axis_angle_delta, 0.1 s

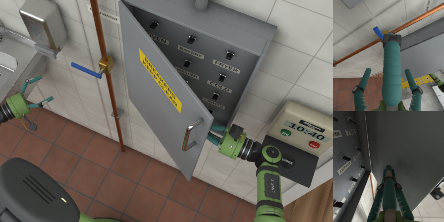R 495 -201 1304, 1 100 0, -80 1 -61, 2. L 489 357 1070, 84 -54 0, 0 1 100, 102. Camera 52 -268 2350, 39 14 -91, 42 -91 4

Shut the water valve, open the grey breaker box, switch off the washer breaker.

right position: 0.0 3.8 -1.8; rotation: -0.01 0.88 0.47 6.4; gripper: 0.0
left position: 0.0 0.0 0.0; rotation: -0.06 -0.78 -0.62 0.1
